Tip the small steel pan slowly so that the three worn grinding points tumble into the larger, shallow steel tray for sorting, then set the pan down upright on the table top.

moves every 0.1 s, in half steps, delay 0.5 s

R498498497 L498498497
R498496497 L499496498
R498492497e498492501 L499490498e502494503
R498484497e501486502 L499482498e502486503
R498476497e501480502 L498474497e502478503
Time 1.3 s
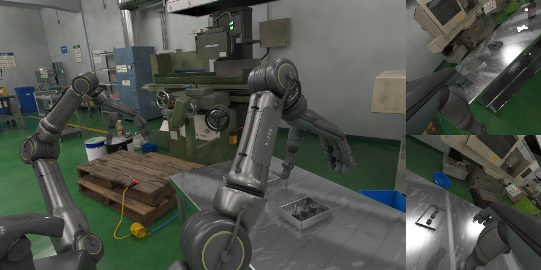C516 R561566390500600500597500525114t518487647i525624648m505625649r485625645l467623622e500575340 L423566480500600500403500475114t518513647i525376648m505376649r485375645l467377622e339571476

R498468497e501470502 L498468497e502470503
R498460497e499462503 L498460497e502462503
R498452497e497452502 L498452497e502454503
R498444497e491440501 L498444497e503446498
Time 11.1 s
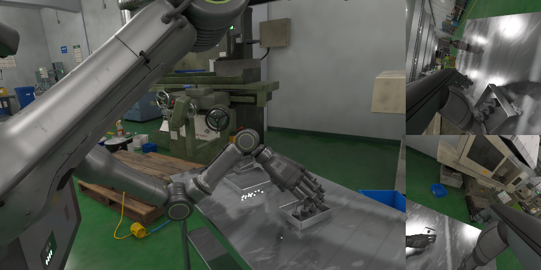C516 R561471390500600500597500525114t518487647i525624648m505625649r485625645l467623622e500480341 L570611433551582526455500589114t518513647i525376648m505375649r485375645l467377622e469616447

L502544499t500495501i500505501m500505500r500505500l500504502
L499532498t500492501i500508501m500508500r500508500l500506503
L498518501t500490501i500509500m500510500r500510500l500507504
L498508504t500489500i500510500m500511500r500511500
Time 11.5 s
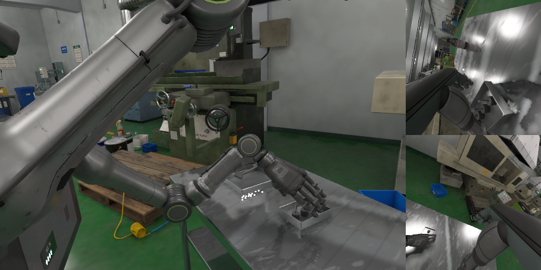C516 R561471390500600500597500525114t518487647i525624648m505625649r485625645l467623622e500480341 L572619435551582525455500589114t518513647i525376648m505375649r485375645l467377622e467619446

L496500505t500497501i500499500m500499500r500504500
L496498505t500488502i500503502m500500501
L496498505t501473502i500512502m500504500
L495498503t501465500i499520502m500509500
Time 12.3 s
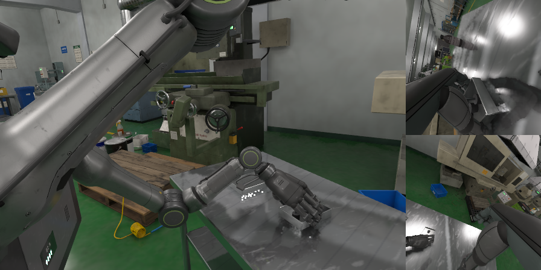C516 R561471390500600500597500525114t518487647i525624648m505625649r485625645l467623622e500480341 L572627436551582525455500589098t518500649i525384650m505385650r485388645l467388628e464622446

Li500521501
hold
hold
L498496497
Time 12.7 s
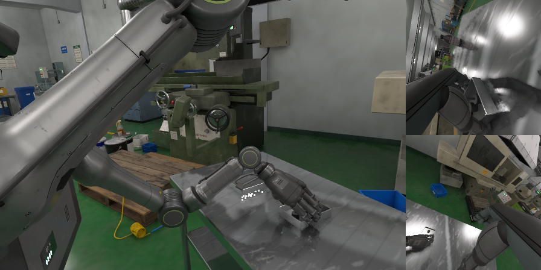C516 R561471390500600500597500525114t518487647i525624648m505625649r485625645l467623622e500480341 L572627436551582525455500589095t517499649i525386650m505386649r485388645l467388628e464622446

L497496495
hold
hold
hold
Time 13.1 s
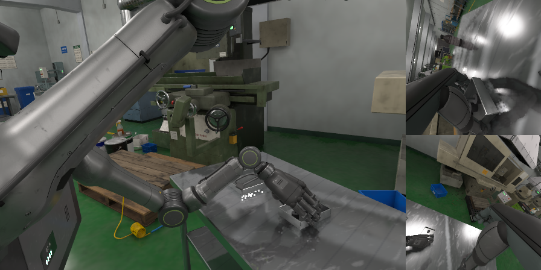C516 R561471390500600500597500525114t518487647i525624648m505625649r485625645l467623622e500480341 L572627436551582526455500589094t517499649i525387649m505386649r485389645l467388628e464622446

hold
L499482498
L496464500500498500500
L492438510500494500500
L483422522500488500500
L469418546500476500500
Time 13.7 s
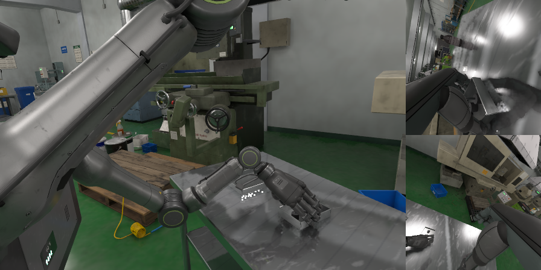C516 R561471390500600500597500525114t518487647i525624648m505625649r485625645l467623622e500480341 L572627436551582526455500589094t518499649i525387649m505386649r485389645l467388628e464622446

L455428570500466500500
L445448588500458500500
L443464596500456500500
L442476599500454500500
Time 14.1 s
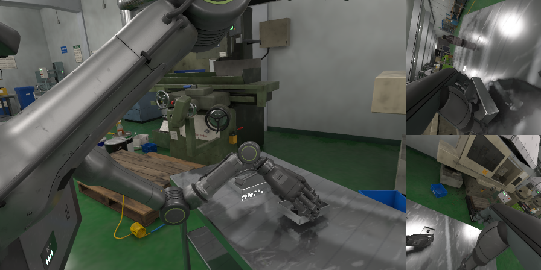C516 R561471390500600500597500525114t518487647i525624648m505625649r485625645l467623622e500480341 L571619438550582527453500588094t519499649i525387649m505386649r485389645l467388628e466619448

L444482598500454500500
L444488598501452502500
L445490597499454503500
L446490599498454504500
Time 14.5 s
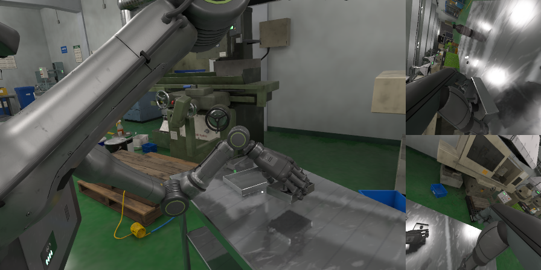C516 R561471390500600500597500525114t518487647i525624648m505625649r485625645l467623622e500480341 L564610450544582536437500577094t519499649i525387649m505386649r485389645l467388628e464617455

L446492599497456502500
L452492588497460502500
L458494575497464502500
L469494558497472502500
